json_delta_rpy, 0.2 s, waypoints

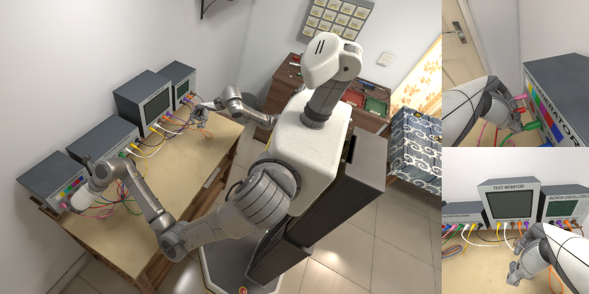R 500 -157 951, 4 58 -81, 96 -26 -14, 6, tips 17 34 122, 18 67 124, 7 47 80, -11 44 71. L 671 390 879, 47 -3 -88, 4 -100 5, 0, tips 18 -41 122, 19 -62 123, 7 -49 69, -11 -46 61. Base. Camera 97 532 1744, 22 -61 -76, -87 -48 13

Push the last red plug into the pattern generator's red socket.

{"right": {"position": {"x": -0.1, "y": -0.2, "z": 0.1}, "thumb": {"thumb_x": -0.3, "thumb_y": 0.1, "thumb_z": -0.1}, "index": {"index_x": -0.4, "index_y": -0.6, "index_z": -0.3}, "middle": {"middle_x": -0.1, "middle_y": 0.2, "middle_z": 0.3}, "ring": {"ring_x": 0.0, "ring_y": 0.0, "ring_z": 0.1}}, "left": {"position": {"x": 5.9, "y": -0.8, "z": -1.0}, "rotation": {"roll": 0.2, "pitch": 0.5, "yaw": -1.0}, "thumb": {"thumb_x": 0.0, "thumb_y": -5.6, "thumb_z": -2.1}, "index": {"index_x": 0.9, "index_y": 4.8, "index_z": -2.0}, "middle": {"middle_x": 0.0, "middle_y": 0.8, "middle_z": -0.3}, "ring": {"ring_x": 0.0, "ring_y": 0.0, "ring_z": 0.1}}, "base": {"forward": 0.2, "left": 0.0, "turn_left": 0.0}}
